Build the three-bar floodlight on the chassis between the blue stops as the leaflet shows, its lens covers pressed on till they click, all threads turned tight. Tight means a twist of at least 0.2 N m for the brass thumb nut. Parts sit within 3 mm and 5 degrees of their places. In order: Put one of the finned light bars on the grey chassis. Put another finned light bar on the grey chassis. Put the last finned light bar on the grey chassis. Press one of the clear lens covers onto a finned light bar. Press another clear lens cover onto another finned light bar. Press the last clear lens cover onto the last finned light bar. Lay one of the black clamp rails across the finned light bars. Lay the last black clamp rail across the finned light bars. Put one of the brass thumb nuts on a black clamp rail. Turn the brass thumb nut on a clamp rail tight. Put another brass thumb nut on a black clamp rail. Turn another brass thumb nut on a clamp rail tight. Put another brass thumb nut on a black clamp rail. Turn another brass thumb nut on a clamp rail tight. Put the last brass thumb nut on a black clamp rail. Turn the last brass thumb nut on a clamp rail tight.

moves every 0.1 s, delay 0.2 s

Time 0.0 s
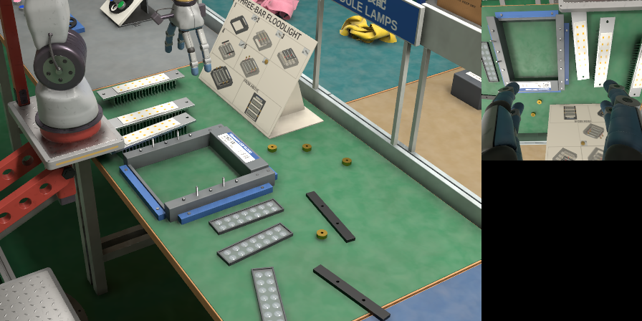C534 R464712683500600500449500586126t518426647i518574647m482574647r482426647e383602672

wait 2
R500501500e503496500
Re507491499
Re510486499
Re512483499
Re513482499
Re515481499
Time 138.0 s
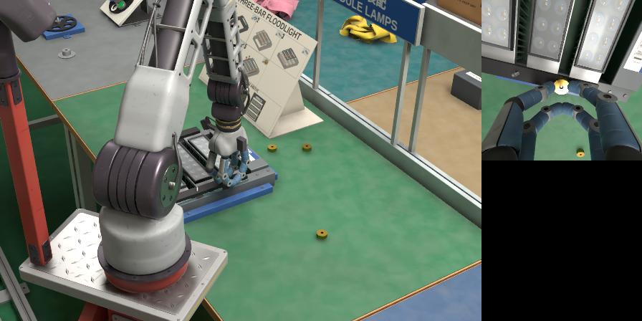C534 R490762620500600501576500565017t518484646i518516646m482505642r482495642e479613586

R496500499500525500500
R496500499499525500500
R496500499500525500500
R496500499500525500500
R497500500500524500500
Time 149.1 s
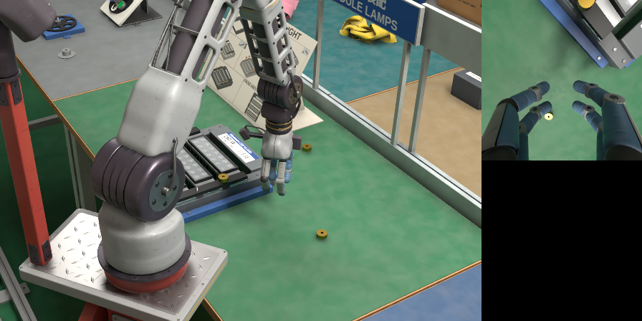C534 R524755604500600500511500599035t518474647i518526647m482525646r482475647e499609569

R546512478500467500500
R540519481500476500500
R532524484500485499500
R522526489
R513525494
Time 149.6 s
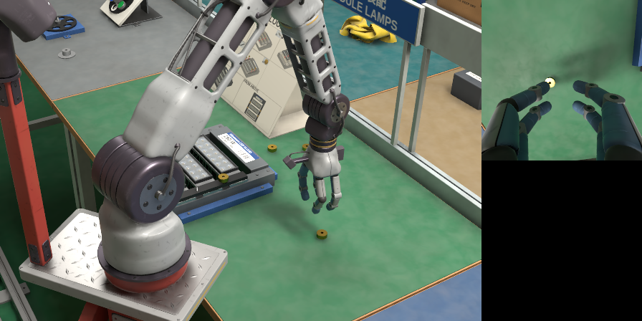C534 R546761593500600501458499591035t518474647i518526647m482525646r482475647e514616565

R506520497
R502514499500500500500
R501507500
hold
hold
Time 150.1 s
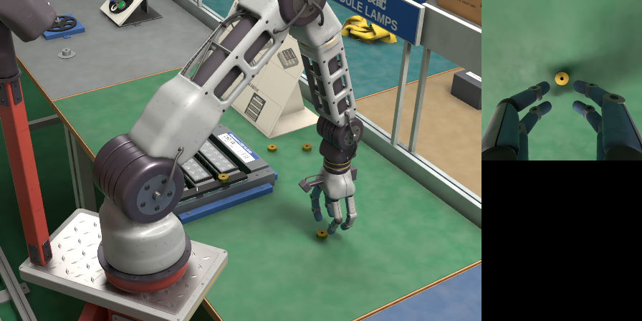C534 R551771590500600501455499589035t518474647i518526647m482525646r482475647e520623566

hold
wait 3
R497504499
R495509498499500500500
R495513498
R498514499
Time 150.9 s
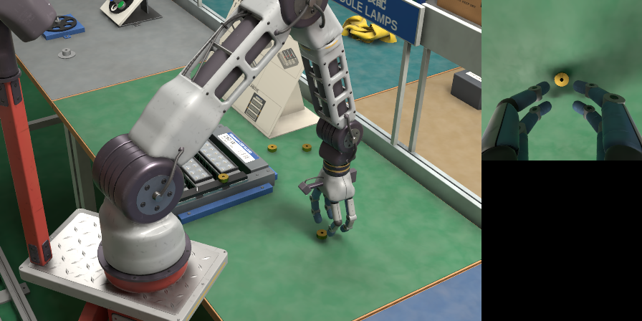C534 R550773590500600500455500589035t518474647i518526647m482525646r482475647e521624567

R500512500
R500509500
R500504500
R500503500t500502500i500498500m500499500r500502500
Rt500505500i500495500m500495500r500506500
